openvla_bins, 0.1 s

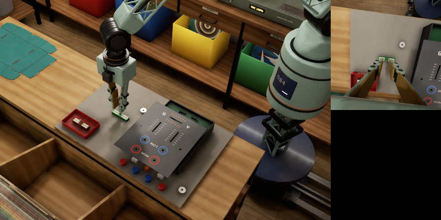R -184 -21 1435, -6 66 75, 82 46 -35, 24. Base. Camera 1154, 4 -66 -75

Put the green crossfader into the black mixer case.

128 128 128 128 128 128 35 128 128 128
